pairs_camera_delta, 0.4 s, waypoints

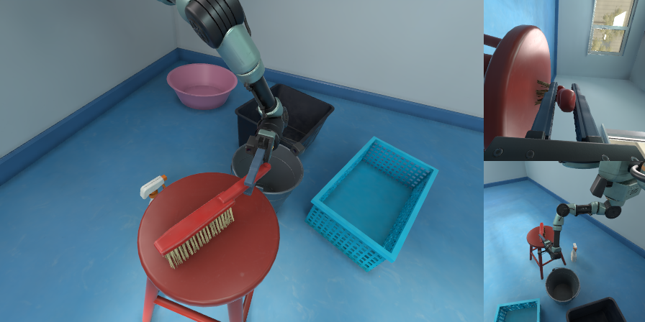R 15 51 473, -32 70 -64, 4 -66 -75, 22. Camera 882, 9 -69 -71

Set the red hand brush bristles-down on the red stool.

position x=+0 y=+0 z=+0 rotation rx=+0.3 ry=+0.3 rz=-0.3 grip=+36
